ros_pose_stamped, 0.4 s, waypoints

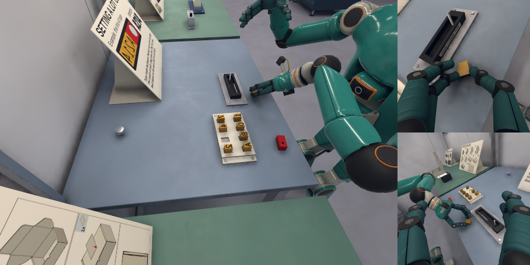R 454 -217 230, 41 88 -23, 85 -46 -23, 126, tips 0 -75 146, 12 74 147, -12 74 147. L 464 -93 24, 50 -51 -70, -85 -44 -28, 20, tips 0 18 146, 12 -24 147, -12 -14 147. Base. Camera 749 472 495, -7 -63 -77, -99 10 0
right_pose: {position: {x: 0.4541, y: -0.2174, z: 0.2300}, orientation: {x: -0.709, y: -0.337, z: -0.478, w: 0.393}}
right_gripper: {position: 0.1261}
right_thumb: {thumb_x: 0.0000, thumb_y: -0.0749, thumb_z: 0.1456}
right_index: {index_x: 0.0115, index_y: 0.0736, index_z: 0.1467}
right_middle: {middle_x: -0.0115, middle_y: 0.0736, middle_z: 0.1467}
left_pose: {position: {x: 0.4640, y: -0.0934, z: 0.0235}, orientation: {x: 0.760, y: -0.523, z: 0.379, w: 0.076}}
left_gripper: {position: 0.0200}
left_thumb: {thumb_x: 0.0000, thumb_y: 0.0180, thumb_z: 0.1465}
left_index: {index_x: 0.0115, index_y: -0.0240, index_z: 0.1466}
left_middle: {middle_x: -0.0115, middle_y: -0.0140, middle_z: 0.1474}
base: {forward: 0.0000, left: 0.0000, turn_left: 0.000}

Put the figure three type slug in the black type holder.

left_pose: {position: {x: 0.4634, y: -0.0930, z: 0.0482}, orientation: {x: 0.760, y: -0.523, z: 0.378, w: 0.076}}
left_gripper: {position: 0.0056}
left_thumb: {thumb_x: 0.0000, thumb_y: 0.0104, thumb_z: 0.1437}
left_index: {index_x: 0.0115, index_y: -0.0246, index_z: 0.1466}
left_middle: {middle_x: -0.0115, middle_y: -0.0004, middle_z: 0.1416}
